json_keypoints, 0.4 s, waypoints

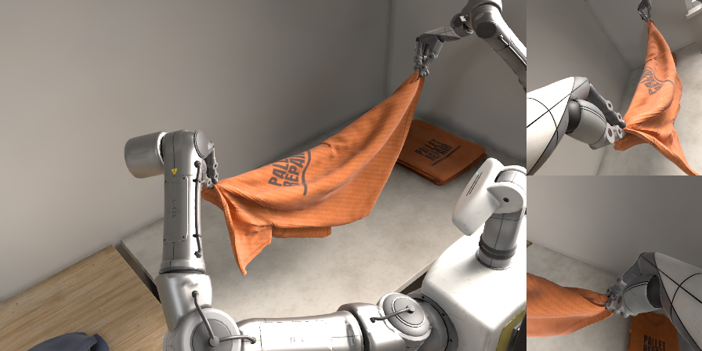R 561 -383 507, 0 34 -94, 100 2 0, 0, tips 19 51 134, 27 58 137, 4 50 134, -11 51 132. L 549 333 506, 13 -22 -97, -52 82 -25, 0, tips 17 -43 135, 26 -55 136, 7 -51 135, -11 -51 131. Base. Camera -292 746 1195, 67 -44 -60, -60 -80 -8
{"right": {"points": [561.3, -424.1, 619.4, 550.7, -383.2, 506.6, 570.7, -382.8, 506.6], "thumb": [18.5, 50.7, 134.4], "index": [27.2, 57.7, 136.8], "middle": [4.3, 49.9, 134.4], "ring": [-11.2, 51.0, 131.6]}, "left": {"points": [532.8, 359.2, 622.5, 543.8, 341.5, 503.9, 554.2, 325.2, 508.9], "thumb": [17.2, -42.9, 134.6], "index": [25.6, -54.7, 135.9], "middle": [7.1, -51.2, 135.0], "ring": [-11.4, -51.0, 130.9]}, "base": [0.0, 0.0, 0.000]}

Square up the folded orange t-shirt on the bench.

{"right": {"points": [560.6, -424.0, 619.4, 550.1, -383.1, 506.6, 570.1, -382.7, 506.6], "thumb": [24.2, 90.5, 111.0], "index": [18.3, 30.0, 122.8], "middle": [5.5, 40.3, 128.6], "ring": [-11.2, 51.6, 131.7]}, "left": {"points": [531.7, 359.2, 623.0, 542.8, 341.6, 504.4, 553.2, 325.3, 509.5], "thumb": [22.7, -82.9, 111.9], "index": [18.2, -30.5, 122.7], "middle": [5.1, -40.8, 128.2], "ring": [-11.4, -50.9, 130.8]}, "base": [-0.5, 0.6, 0.001]}
